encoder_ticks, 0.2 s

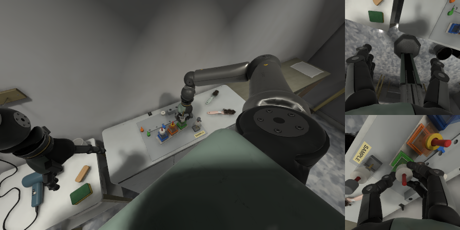R joints 71 70 -98 101 -64 -10 80, 442 -409 118, 2 4 -100, 77 63 5, 30, tips 0 -21 144, 23 18 145, 0 27 147, -23 12 143. L joints 122 33 -107 131 -73 21 -83, 391 124 381, 0 0 -100, 0 -100 0, 126, tips 0 76 145, 23 -74 147, 0 -74 147, -23 -74 147. Torso joints 883. Base. Head -39 53. Camera 113 -48 801, 46 -38 -80, -63 -78 0
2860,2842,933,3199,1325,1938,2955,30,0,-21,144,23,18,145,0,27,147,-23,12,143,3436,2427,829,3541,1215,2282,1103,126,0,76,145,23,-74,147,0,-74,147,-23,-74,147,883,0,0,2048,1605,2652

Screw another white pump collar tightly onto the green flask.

2826,2844,973,3213,1316,1909,3284,15,0,-7,139,23,11,143,0,10,142,-23,12,143,3436,2427,828,3541,1215,2281,1104,126,0,76,145,23,-74,147,0,-74,147,-23,-74,147,883,0,0,2048,1605,2652
